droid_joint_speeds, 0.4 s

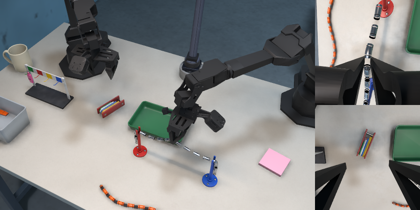R joints 39 -4 102 5 84 43, 305 -248 989, -7 4 -100, 7 100 4, 66. L joints 48 35 57 -4 71 131, 460 50 934, 25 -17 -96, -96 10 -26, 8. Camera 1039 189 1694, -66 -22 -72, -30 95 -1

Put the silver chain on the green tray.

[0.00, 0.00, 0.00, 0.00, 0.00, 0.00, 0.00, 0.02, -0.21, -0.28, 0.06, 0.24, 0.00, 1.00]
